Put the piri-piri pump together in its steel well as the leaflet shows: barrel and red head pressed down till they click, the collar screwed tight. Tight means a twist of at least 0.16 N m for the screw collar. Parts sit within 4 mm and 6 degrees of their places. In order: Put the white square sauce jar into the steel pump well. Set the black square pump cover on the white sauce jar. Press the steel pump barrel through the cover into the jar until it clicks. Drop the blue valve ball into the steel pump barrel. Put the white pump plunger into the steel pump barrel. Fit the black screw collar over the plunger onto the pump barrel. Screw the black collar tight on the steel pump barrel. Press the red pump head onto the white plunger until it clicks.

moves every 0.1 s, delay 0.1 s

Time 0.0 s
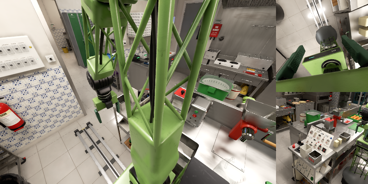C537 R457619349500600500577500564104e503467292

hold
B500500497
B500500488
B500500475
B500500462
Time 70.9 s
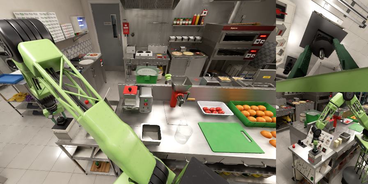C537 R343674382500600500423500436059e403518346

R500500500500500500481
hold
hold
hold
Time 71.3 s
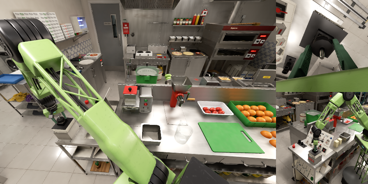C537 R343674382500600500424500435051e403518346

hold
hold
R500500500500508500500
R500500500500524500500
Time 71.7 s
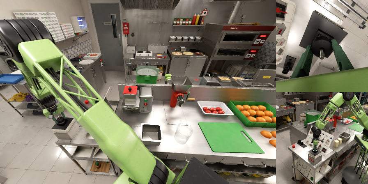C537 R343674382500600500424500435049e403518346

R500500500500536500500
R500500500500540500500
R500500500500541500500
R500500500500541500500
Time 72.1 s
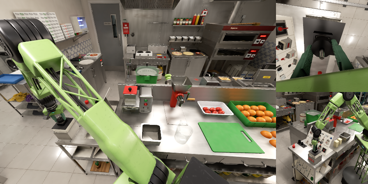C537 R343674382500600500403500476049e403519346

R500500500500540500500
R500500500500540500500
R500500500500541500500
R500500500500541500500
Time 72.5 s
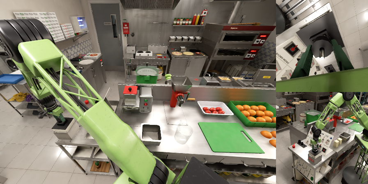C537 R343674382500600500407500536049e403519346

R500500500500540500500
R500500500500540501500
R500500500500541501500
R500500500500541500500
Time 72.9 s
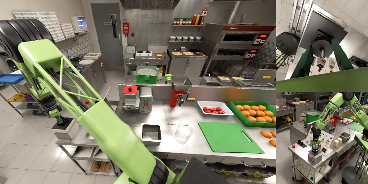C537 R343674382500600500444500583049e403519347

R500500500500541500500
R500500500500540500500
R500500500500540500500
R500500500500541500500
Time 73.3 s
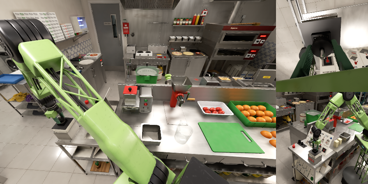C537 R343674382500600500502500600049e403519347

R500500500500541500500
R500500500500540500500
R500500500500540500500
R500500500500541500500
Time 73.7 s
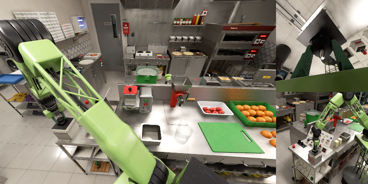C537 R343674382500600500559500581049e403519347

R500500500500541500500
R500500500500541500500
R500500500500540500500
R500500500500540500500
